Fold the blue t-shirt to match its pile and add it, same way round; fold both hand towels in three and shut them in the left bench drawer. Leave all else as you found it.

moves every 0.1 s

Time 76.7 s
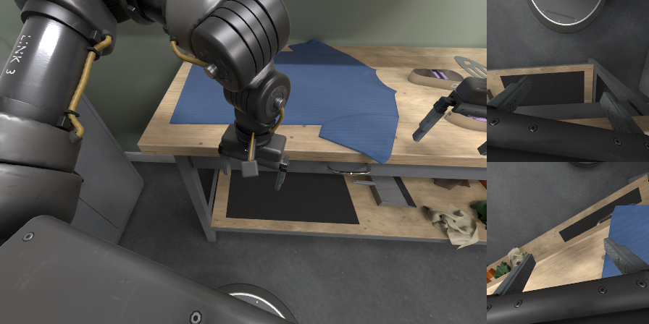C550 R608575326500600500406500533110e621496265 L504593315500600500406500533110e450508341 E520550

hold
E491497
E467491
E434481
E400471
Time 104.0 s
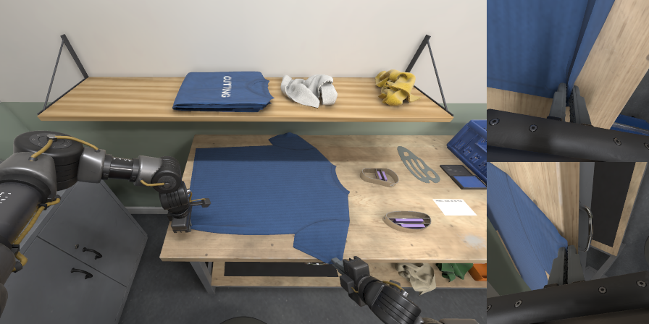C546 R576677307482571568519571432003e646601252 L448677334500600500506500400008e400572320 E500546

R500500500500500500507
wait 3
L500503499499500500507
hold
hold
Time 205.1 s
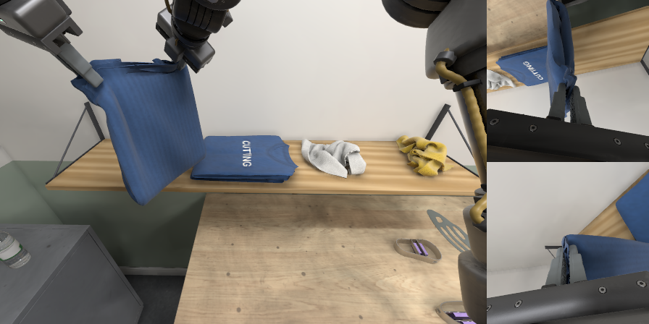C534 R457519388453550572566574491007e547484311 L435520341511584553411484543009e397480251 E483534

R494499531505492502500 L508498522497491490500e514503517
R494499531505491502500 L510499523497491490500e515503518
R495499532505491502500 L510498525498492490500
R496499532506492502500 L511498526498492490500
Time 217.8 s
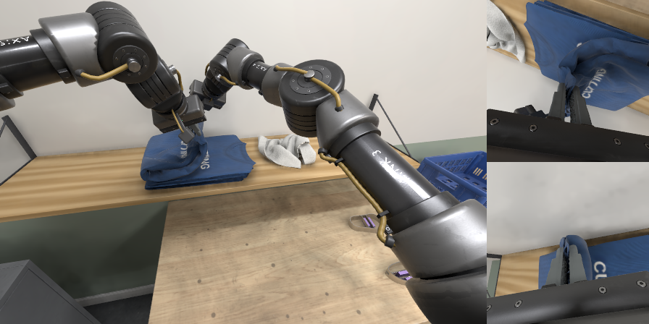C534 R455563426446565554584542534007e529526336 L465563377512578562404525487009e412514293 E483534

R512514502499501496500 L513514501
R513516501499501495500 L515516501
R514516501499501495500 L514515501501499501500
R513515502499500496500 L514514500
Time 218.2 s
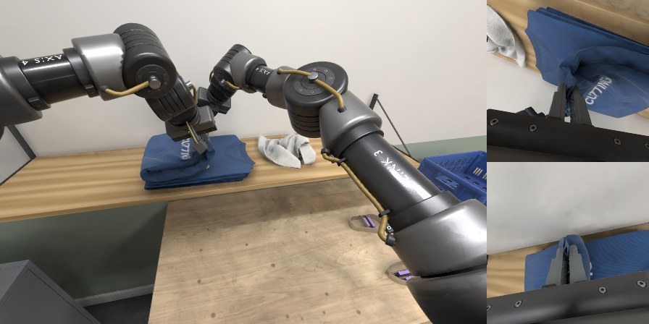C534 R461570427451569553587537532007e531527337 L471570378510577563404524486009e416517296 E483534

R514515502499500496500 L514515500
R514516502499501495500 L514515501501500500500
R514516502499501495500 L515514502501500501500
R514515502499501495500 L515514502501499501500
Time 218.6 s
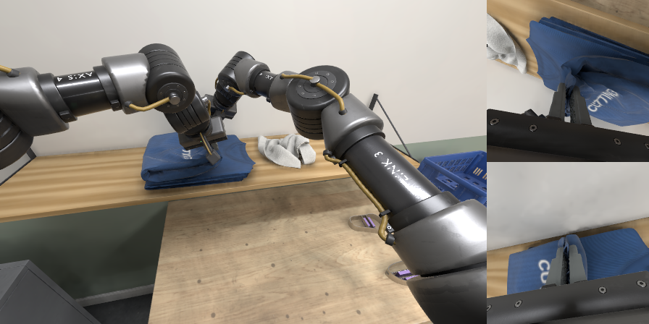C534 R466576428456573552589532531007e533529339 L477576379509577564404523486009e421520299 E483534

R514514502499501496500 L515514502
R515514503499501496500 L515513501501500501500e512514507
R515514503499501496500 L515513501501500501500
R515514503499501496500 L515514502
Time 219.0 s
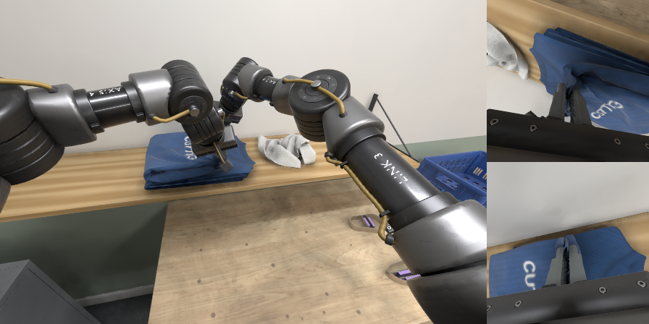C534 R472582429460576551591527530007e535530340 L483582380507576564403522486009e427525302 E483534

R514514502499501496500 L515513502501500501500
R512511502499501497500 L512510502
R509508501499501498500 L509507501
R506504501 L505504500
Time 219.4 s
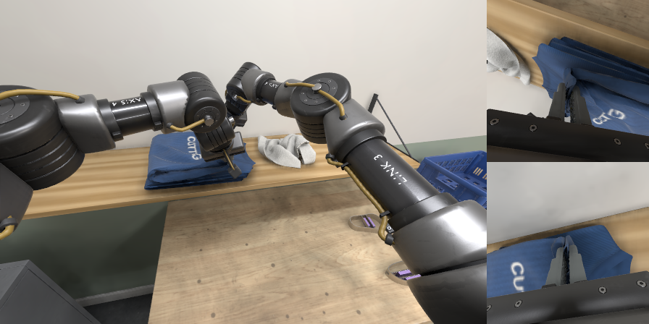C534 R477586430464578551593525528007e536532340 L487586381507576565403521486009e432528303 E483534

R502501500500500499500
R500500500
hold
L501500499
hold
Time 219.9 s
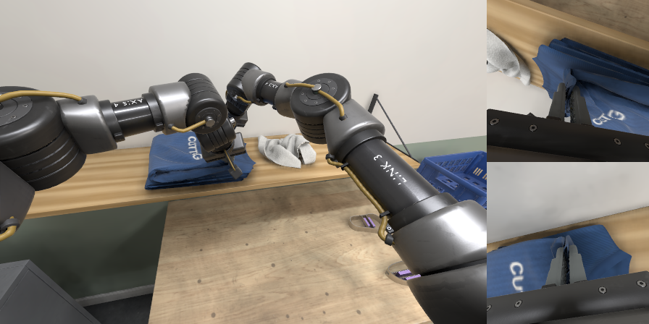C534 R477586430464578550593524529007e536532341 L488587381507576565403521486009e432529303 E483534

R502501501500500499500 L502500499499499500500
R503501501501501498500 L502501498497499500500
R504503501502501497500 L503502497494500501500
R505503501502502496500 L503503496492500502500
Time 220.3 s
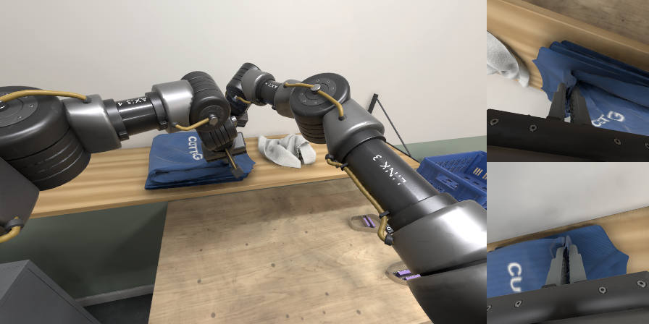C534 R478587430466579552593522528007e536532340 L488587381506578562403520484009e435528303 E483534

R507504501502502496500 L504503495492500502500
R507504501502502496500 L504503495492500502500
R508505501502502496500 L504503495491500501500
R506504501502502496500 L504503495491500501500
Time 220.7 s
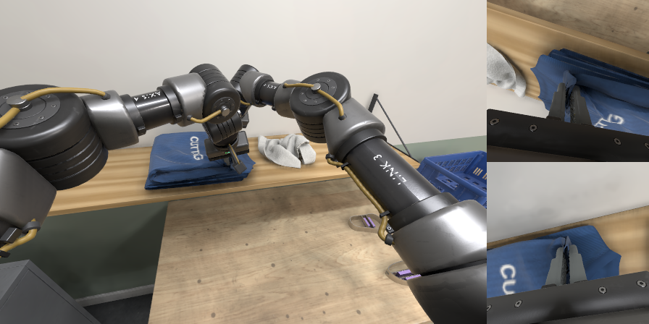C534 R481589430472579554595516526007e536531340 L489588379504585552403515482009e441528303 E483534

R506503502502502496500 L503502495493500501500
R505503502501501497500 L503502495495500501500
hold
hold
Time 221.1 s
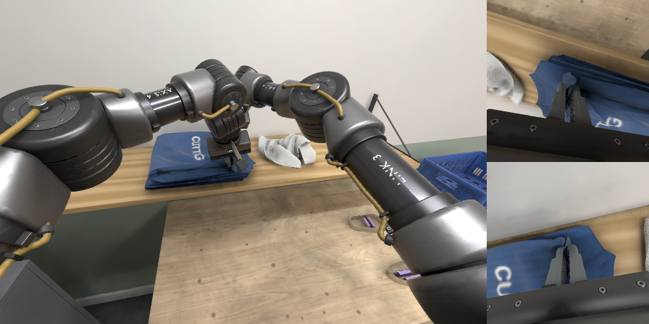C534 R482589430475579555596513526007e536531340 L490589378503588547403513481009e446528303 E483534

hold
L501500499499500500500
hold
R501501501500501499519 L502500498499500500517
R503502502 L504501499
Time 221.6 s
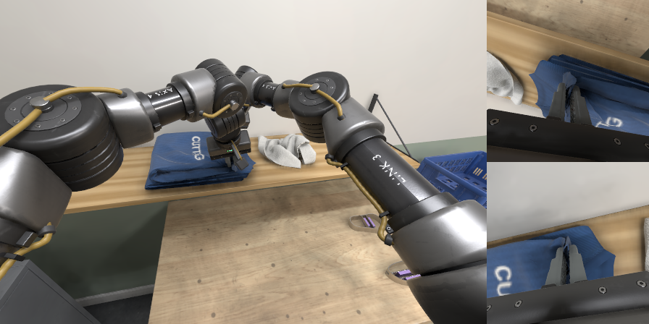C534 R482589430475580555596512525007e535531340 L490589378503589546403513481009e447528303 E483534

R505502502500501498500 L506501500499501499500
R507501502500500497500 L508502501500501498500
R509501502500500497500 L511502501501501496500
R511502502499501497500 L512503501502501496500
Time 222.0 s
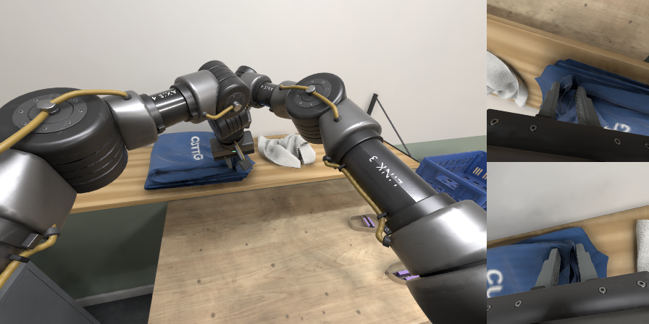C534 R485590431478580555596509525026e534532340 L494590378506589546403516483026e447529303 E483534

R512503502499501497500 L513502502503500496500
R513503502499501497500 L514503502503501496500
R515503503499501498500 L515502502502501495500
R516502503499501498500 L515502503502501495500
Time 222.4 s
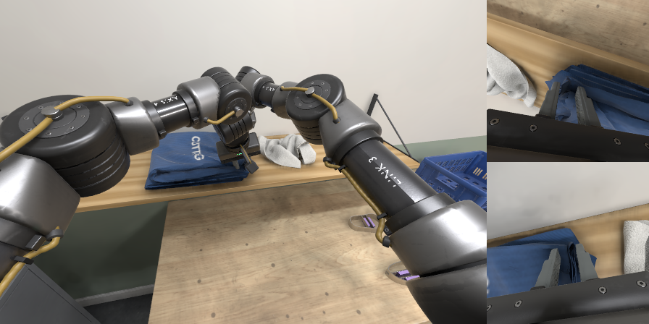C534 R490591432482582554597506523026e535533340 L499591379512586549404522484026e447531304 E483534

R516502503500501497500 L516502503503501495500
R514501502 L514502502503501496500
R510500502500501498500 L511501502503501496500
R507499501 L508499501502501497500e497507502
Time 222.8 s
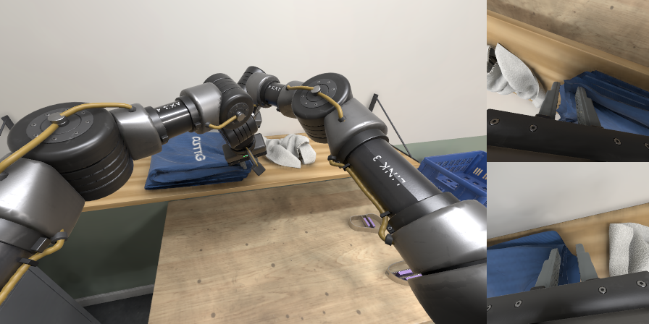C534 R496592434485583555598503522026e537532341 L505592380517584552405528487026e447534304 E483534

R503498499500500499500 L504498500
R502495499 L502496499501500499500
R502493498501500500500 L503494499
R502491496 L503491498
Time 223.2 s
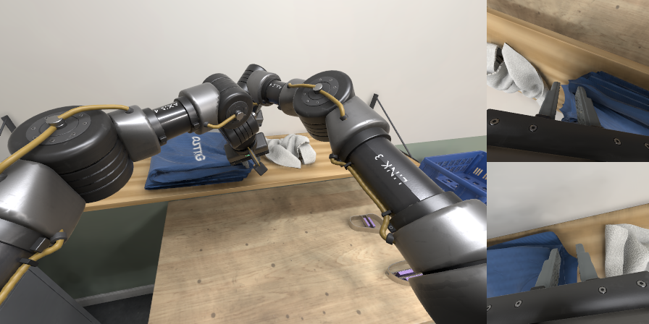C534 R497590433486582555598502522026e539531341 L506590380519582554406530487026e447534304 E483534

R502488495 L504489497501500500500
R502486495501500500500 L503486496
R501485494 L502485496
R501483494501500501500 L501483496501500499500
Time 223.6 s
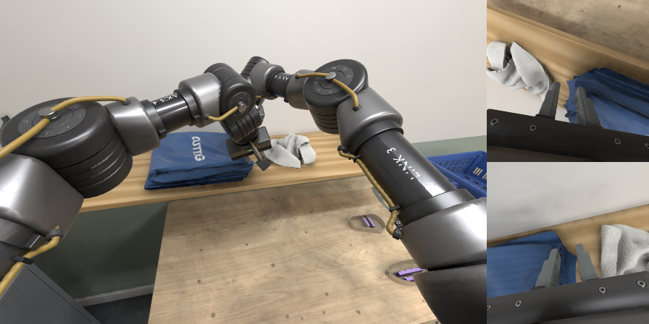C534 R498585431486582556598502522026e542526340 L508585379519582554406530488026e447531303 E483534

R501482493 L501483495
R502483494501500500500 L501484496
R501487495 L502487496
R501493497 L501492498
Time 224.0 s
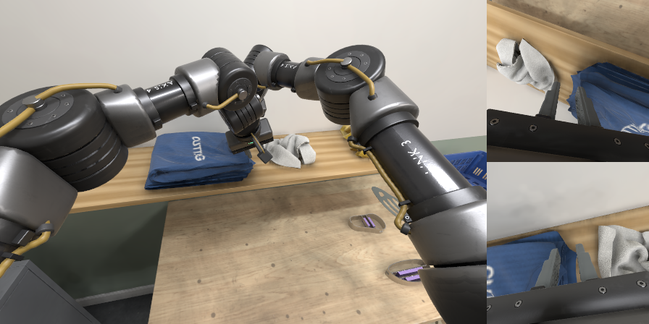C534 R499578429486581557598502522026e545521339 L508579377520581555406531488026e447528303 E483534

hold
R499500500
R499500500
hold
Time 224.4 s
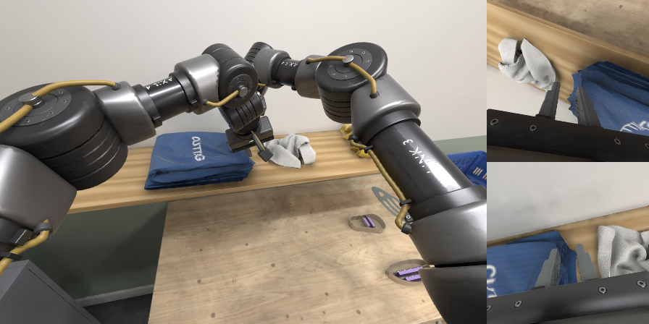C534 R498578429486581557598502522026e545521338 L508578377520581555406531488026e447527302 E483534

hold
hold
L500500499
L499500499
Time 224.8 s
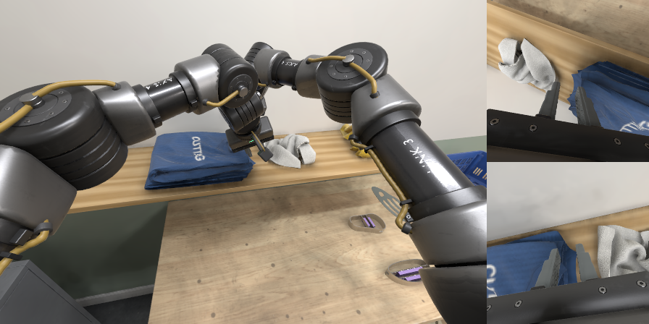C534 R499578429486581557598502522026e545521339 L508578377520581555406531488026e447527302 E483534

hold
hold
hold
R503497498500500500524 L495497497502503502500
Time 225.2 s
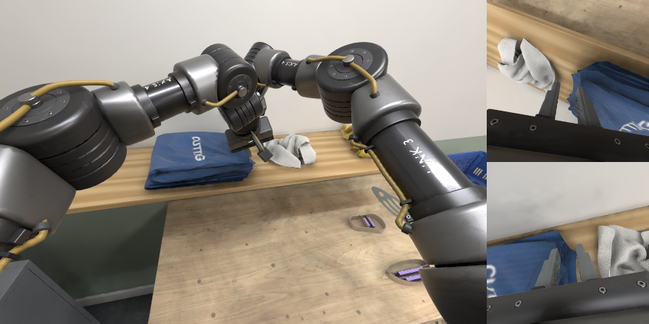C534 R499578429486581557598502522026e545521339 L508578377520581555406531488026e447527302 E483534

R507494497501500500500 L489494493503505505500
R512490496502500501500 L482490489504508507500
R515488495502500501500 L477488486505510509500
R517487494502500501500 L474488485505512510500e469484495
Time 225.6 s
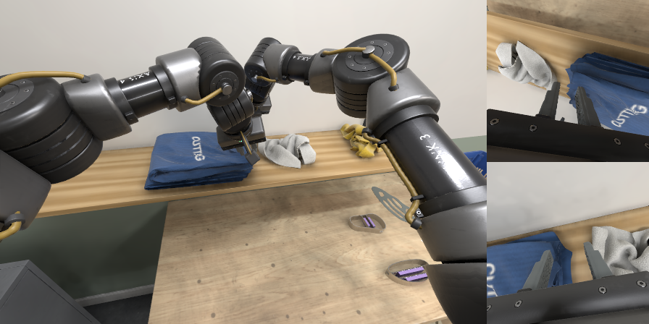C534 R503574427485580559598502522050e552517338 L502574373518580558403523500026e438524302 E483534

R517487494502500500500e526493497 L473488484505512511500
R517487494502500500500 L473489485505511511500
R517489494502500501500 L473490485505511510500
R518490495502500501500 L472491486505512510500e470487490
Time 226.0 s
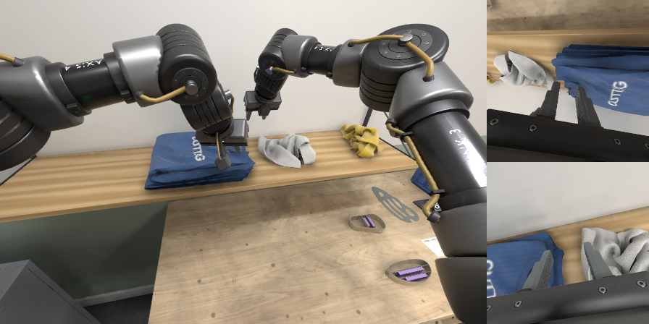C534 R510569425484578561598502522050e562514337 L490570367516578561402507517026e425518299 E483534

R517491495502500501500 L473493486505512510500e472481486
R517492494502500500500 L472494485505511511500e473482485
R518493494503500500500 L471495485505511511500e472488487
R518495494 L471497485504511511500e472493488
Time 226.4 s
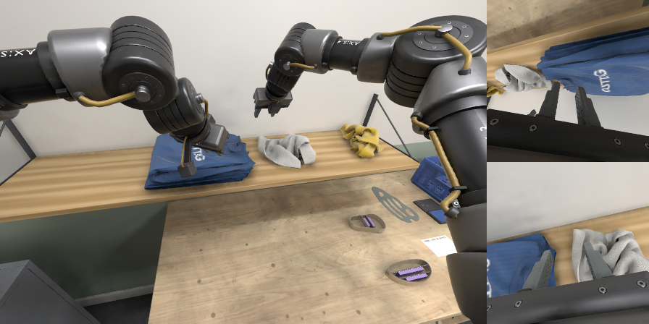C534 R518566423484575564598502522050e572512335 L479567361515575564406490533026e413512293 E483534

R518496495502500501500 L470498486504511511500
R518498495 L470499486503509513500
R518498494501499501500 L470500487502508514500e484486484
R518497494502499501500 L470500486501508514500e487480481
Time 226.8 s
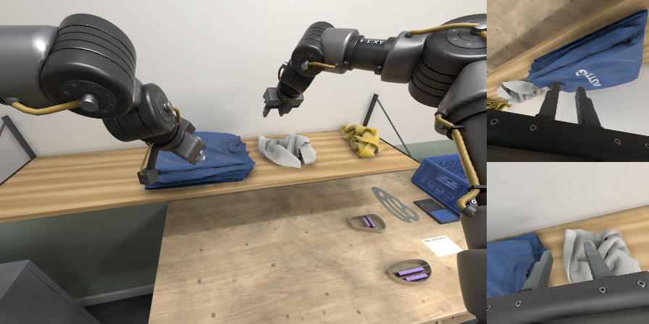C534 R525565421483574565597503523050e582511333 L466567355510574566415472545026e404508287 E483534

R519498494 L469500485501508514500e485484482
R519498493501500501500 L469500484502508514500e484490484
R518498494501500501500 L467501485502507514500
R518498495501500501500 L466502486502507515500e485492484
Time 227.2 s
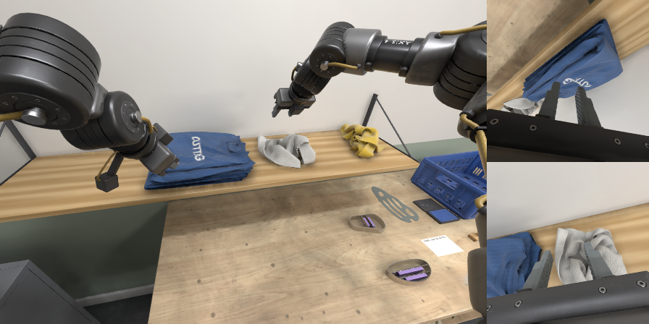C534 R533564419481572567597504523050e591512331 L453567348503574567429454553026e396503280 E483534

R518499495501500501500 L466502487501508515500e487486480
R520499494502500501500 L467502487501508514500e486487479
R520498493502500501500 L468502486502508514500
R520498493501500501500 L467503485502508515500
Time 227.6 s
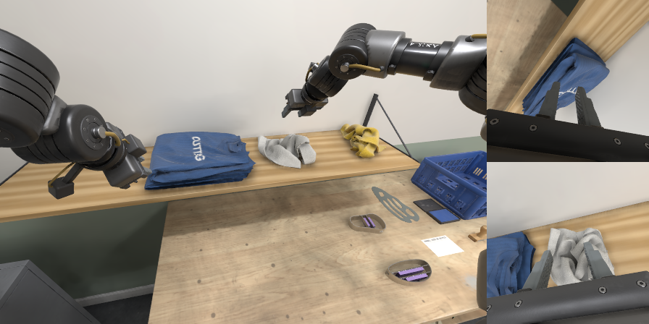C534 R541563416480570569597505523050e600513327 L439568343495572569446440559026e390499272 E483534

R519499494501499501500 L466504486502507514500
R519500495501499501500 L464505487502507514500
R519499495501500501500 L465506487502508514500e483498481
R519499494501500501500 L465507487502508515500e485495479
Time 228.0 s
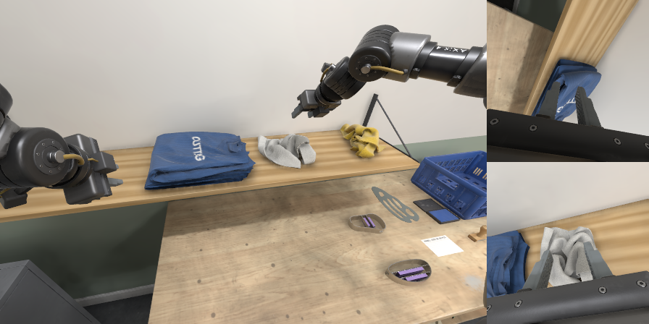C534 R549563414479569570597506524050e609516323 L425570337489568572467429562026e382500264 E483534

R520499493502500501500 L467507486502507514500e483500481
R517500494 L473506488501506511500
R512499496 L480504492501504508500
R505500499 L488503497500502505500
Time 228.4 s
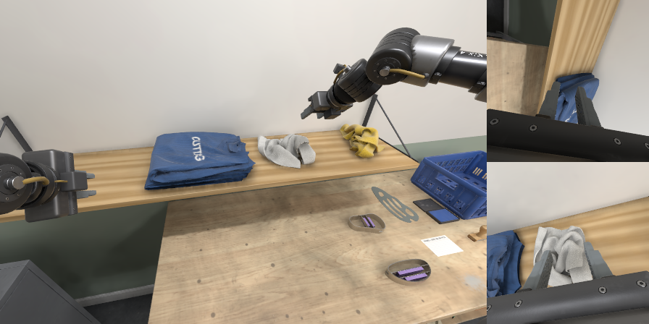C534 R556563412478567571597506524050e615518320 L414572332484564575485424563026e374502258 E483534

L495502500
hold
hold
hold
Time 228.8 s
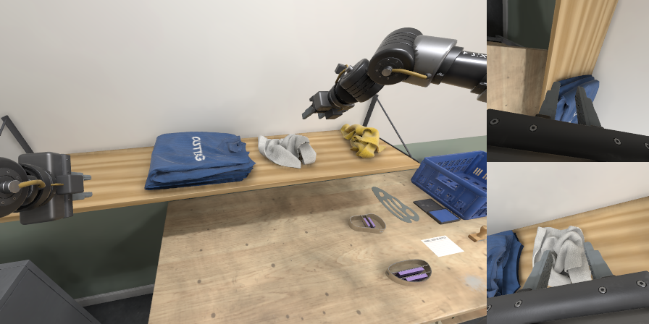C534 R556563412478567571597506524050e615518319 L413573332483564575487424563026e374502258 E483534

hold
R493499501500500501460 L505499502500498497474
R485500504499499501460 L512499507500497493500
R477501508498499501460 L521499512499495490500
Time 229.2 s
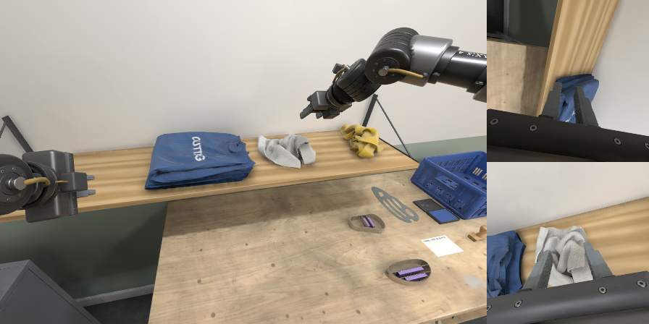C534 R554563413477567570597507524050e613518321 L415573333485565574482424563014e376501260 E483534

R471502510 L527498515499493487500
R468502510498500501465e473492513 L531498517499492486500
R467502509498499502500e472492513 L532498518499492485500
R468502508498499502500 L532498518499492485500
